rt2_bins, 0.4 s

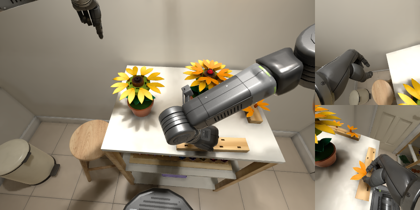R 348 -120 878, 37 3 -93, -8 -99 -7, 2, tips 15 33 124, 16 58 126, 6 44 72, -10 40 64, -21 39 58. L 622 264 1094, 0 0 -100, -94 -35 0, 8, tips 15 -31 125, 16 -63 126, 7 -44 74, -10 -41 66, -21 -39 59. Base. Head 5 49. Camera 95 8 1361, 61 5 -79, 8 -100 0

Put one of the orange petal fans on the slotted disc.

0 127 130 154 154 127 76 255 128 128 128 128 128 128 128 128 128 128 128 128 128 128 128 128 128 128 128 128 128 236 128 128 128 128 128 128 128 128 128 128 128 128 128 128 128 128 128 128 128 128
